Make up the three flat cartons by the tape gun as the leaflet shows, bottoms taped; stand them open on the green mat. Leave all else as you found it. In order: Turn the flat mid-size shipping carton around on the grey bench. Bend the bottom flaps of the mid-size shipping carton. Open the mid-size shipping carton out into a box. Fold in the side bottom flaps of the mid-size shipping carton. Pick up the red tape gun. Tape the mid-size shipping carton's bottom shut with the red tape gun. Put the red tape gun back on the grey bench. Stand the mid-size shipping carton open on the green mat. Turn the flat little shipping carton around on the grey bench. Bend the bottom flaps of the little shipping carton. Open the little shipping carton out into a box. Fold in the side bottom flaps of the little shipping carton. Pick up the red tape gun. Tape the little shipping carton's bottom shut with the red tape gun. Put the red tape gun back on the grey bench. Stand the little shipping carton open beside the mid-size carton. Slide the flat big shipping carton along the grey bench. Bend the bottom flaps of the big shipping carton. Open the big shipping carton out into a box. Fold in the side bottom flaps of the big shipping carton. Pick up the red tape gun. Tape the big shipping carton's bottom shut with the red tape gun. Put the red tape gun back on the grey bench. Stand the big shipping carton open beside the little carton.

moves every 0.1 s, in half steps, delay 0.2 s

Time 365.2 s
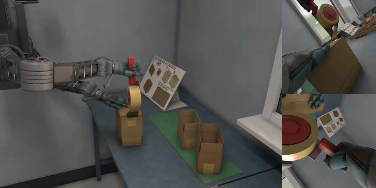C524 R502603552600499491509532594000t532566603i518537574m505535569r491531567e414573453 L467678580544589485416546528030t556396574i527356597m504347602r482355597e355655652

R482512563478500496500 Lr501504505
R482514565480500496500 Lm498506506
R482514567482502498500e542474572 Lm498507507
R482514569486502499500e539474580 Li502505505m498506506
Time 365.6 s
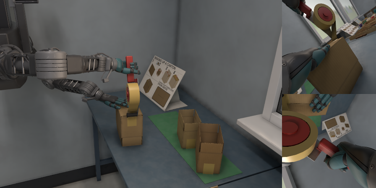C524 R499605565599493493510548587000t532566603i518537574m505535569r491531568e423568464 L467679580544589485416546528030t556396574i527356597m504346602r482355597e355655652

R481516573488500499500e535480579 Lm498506506
R482520569488500499500e531488577 L494520503t500501502r500504504
R483520561488502499500e526492573 L491516505
R486516547494502499500e519498558 L484506505503498510500
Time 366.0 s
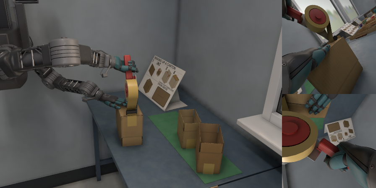C524 R496607579599489494511560579000t532566603i518537574m505535569r491532568e431562480 L467678581544589486416546528030t556397574i527357597m504347602r483355597e355655652

R491512529500500500500e511504535 L472492503i501504505m499506506
R494508520502500500500e506502519 L448486499501496508500t499500500
R494510518502500500500e506504519 L422486495t499499499i499502503r500501502
R492510521502500500500e508506527 L410490492i499501500r500498498
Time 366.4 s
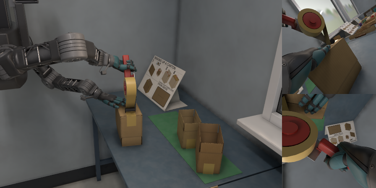C524 R494609588599487494513566574000t532566603i518537574m505535569r491532568e435560492 L463677581542590487414544528028t556397576i529359600m503350605r483358600e355655653

R492512527500500500500e507504531 L415492490t500499499i499497497m501498498r500497497
R491514537496500500500e510506547 L437494488i499496495m501495495r500498497
R489518551492500499500e510504563 L465496485m501495495
R486520563492500497500e509504575 L487498483
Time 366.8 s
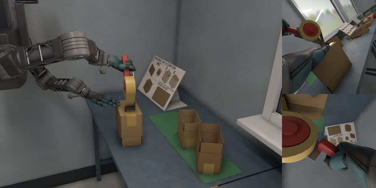C524 R492610593599486495513568572000t532566603i518537574m505535569r491532568e436560497 L446674579540591487413542527027t556396575i528358599m503351606r482356599e344658656

R486522567492502497500 L497500484i500501500r500499499
R484524567490502497500 L503500484i500501500
R484526569490500497500 L507502485i500496495
R484526569490500497500 L511500485
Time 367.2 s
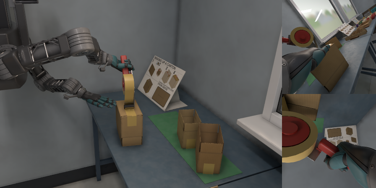C524 R489613607599483496515575565000t532566603i518537574m505535569r491532568e438560512 L443674576540591487413542527027t556396574i526361602m504347603r482355597e342659654

R484526569490500499500e498534572 L511500485
R484526569490500497500e501554560 L523502490
R484526569490500497500e499562558 L537502495i500501500
R486526567490500497500e490548563 L558502501
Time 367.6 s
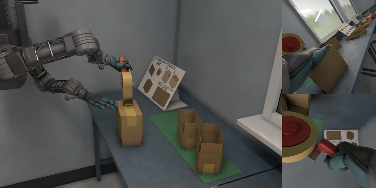C524 R486618621598481499517582555000t532566603i518537574m505535569r491532568e437564529 L446674572540591488413542527028t556396574i526359600m504347602r482355597e344660651

R486526565490500497500 L574506507i501497496
R489524555492500497500 L570510508
R490520541496500500500 L550518506
R491514529500500500500e492532523 L526528504i500496495e516494499
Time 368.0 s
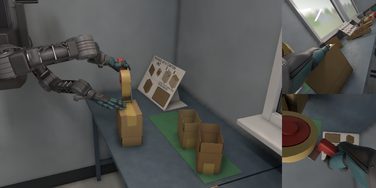C524 R483623635598478501519587546000t532566603i518537574m505535569r491532568e435573543 L459675573540591488413542527027t556396574i526361602m504347602r482355597e352657648

R494508520502500500500e499536510 L508534501
R496508518e497528510 L498536502i499502502
R494506520504500500500e495524514 L496534502i500501500e494504495
R492508525e495532514 L494532501503500506500i500503503
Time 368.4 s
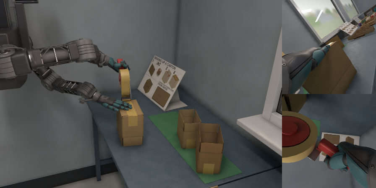C524 R482625641597477502520589542000t532566603i518537574m505535569r491532568e433579549 L464679573542590486414544527031t556396574i527355595m504345600r482354596e356656647

R490506527504500500500e493538515 Li501504503m501503504r500503504
R492512523502500500500e491538515 Li501504504m501504505
R494514518502500498500e493532511 Li501505504m501505506e506496501
R500508500e500520498
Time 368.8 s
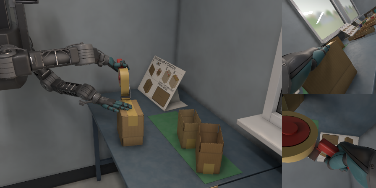C524 R480626646597477503520590540000t532566603i518537574m505535569r491532568e431585553 L465680573545588486416547527033t556396574i526353593m504343598r482352594e354657647

R503506486t498506496e510518483 Li501505503m501506507
R506494474498498500500t497506496e517512469 Li501504503r500505506
R507498470e517510467 Li501505505m501508509r500506507
R504498474t495506496 Li500505506m501508510r500507508
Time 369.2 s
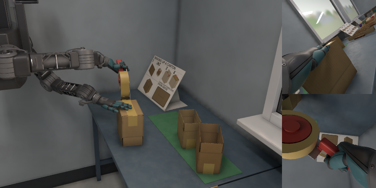C524 R481628646597476502521588542000t533567603i518538574m505535569r491531567e431590553 L464680573545588486416547527033t556396574i527353591m504343597r482351593e354657647

Li500505507m501509510r500508509
Rt494506496 Li499506507m500510511r500509510
Li499506507m500510511r500510510
Li499506507m500510511
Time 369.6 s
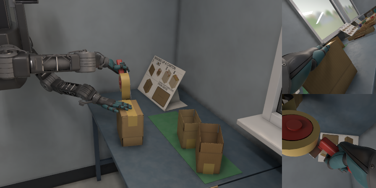C524 R481628642597477502520588544000t533567603i518538574m506534569r491530567e433592548 L464680573545588486416547527032t556396574i528354592m505344598r483352594e354657647

R500506496490500501500 Li499506508m500511511r499509510
R500516498490502501500e495514506 Lm500511511r499509509
R500526498490502501500e493530505 Li499506508m500511511r499509509
R500532496e494538499 Lm500511511r499509510
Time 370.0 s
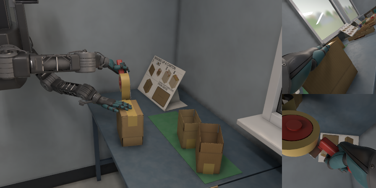C524 R481628642597477501520588543000t532567603i518538574m506534569r491530567e433592548 L465679573545588486416547527031t556396574i527355594m505345600r483354596e354657647

R501524490496498502500e499536488 Li499506508m500511511r499510510
R504508478504498502500e509524471 Li499507508m500511512
R507486464514498505500e520506452
R510468451522498506500 Li499507508
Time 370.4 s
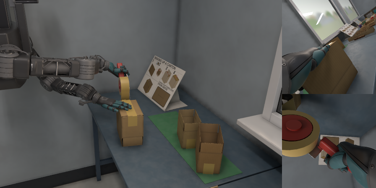C524 R481633641598478499520587545000t532567603i518538574m506534569r491530567e432600548 L464679573545588486416548528030t556396574i527355596m504346601r482355597e354656647

R511458443528498506500 Lr500509509
R511460441529498509500 Li499506507m501510510
R513464439529498509500 Li499506506
R513468439529498509500 Li499506507
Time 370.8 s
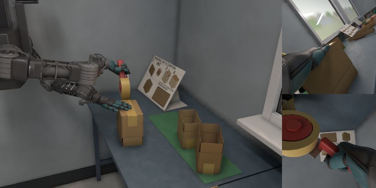C524 R484627631599484495516576563000t532567603i518538574m506534569r491530567e437601535 L465679573546588486417548528030t556396574i527356597m504347602r482356598e354657647

R508478453522500506500 Li499506506
R502490476 Li499505506
Li499506506
R500502496494498499500 Li499507507
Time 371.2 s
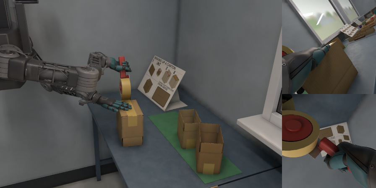C524 R486621621599490492512561578000t532567603i518538574m506534569r491530567e439602519 L465679573546588486417548527029t556396574i527356597m504347603r482356598e354657647

Li499506505r500508509
Lm501509509
R495502512492498499500 L492522503i499507506
R491500533488498499500 L494506503i499508507
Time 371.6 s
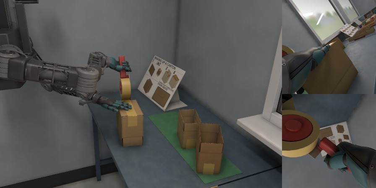C524 R486621621599490492512561578000t532567603i518538574m506534569r491530567e439602518 L465679573546588486417548528030t556396574i527356596m504347602r482355598e354657647

R487498551486498497500 L494492503i499506506m500509509r500509509
R487496557488498497500 L495482506m500508507r499507506
R487494555488498499500 L490478503i499503503m500507506r499503503
R487490551490498499500e491482555 L480474498i500498499
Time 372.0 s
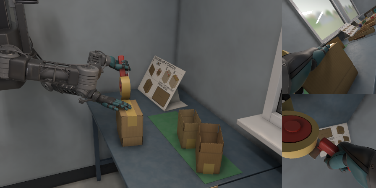C524 R485621628599488493513565575000t532567603i518538574m505534569r491530567e439602525 L464676573543589487415545527025t556396574i526361601m505351607r483360603e355656647

R488486545492500499500 L462476495i501495496m500499499r500496496
R490480541492500499500 L442480493i501495495m500493493r501496495
R493476537 L424488491m500492492r500495494
R493474532494500501500 L413494488m500494494r500496496e447516511
